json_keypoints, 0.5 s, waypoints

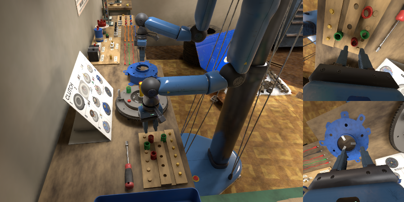R 409 -298 165, 0 0 -100, 14 99 0, 42. L 409 231 84, -1 -1 -100, 98 21 -1, 34. Base. Camera 476 855 742, -9 -78 -63, -99 10 1
{"right": {"points": [409.0, -298.3, 285.5, 404.6, -328.8, 165.5, 413.4, -267.6, 165.5]}, "left": {"points": [409.8, 232.7, 203.7, 435.6, 237.0, 83.5, 382.6, 225.7, 84.0]}, "base": [0.0, 0.0, 0.000]}

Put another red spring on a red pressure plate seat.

{"right": {"points": [409.0, -298.4, 285.6, 404.6, -328.9, 165.5, 413.4, -267.7, 165.6]}, "left": {"points": [408.1, 243.8, 185.5, 434.4, 249.0, 65.5, 381.4, 237.8, 65.6]}, "base": [-0.2, 0.2, 0.000]}
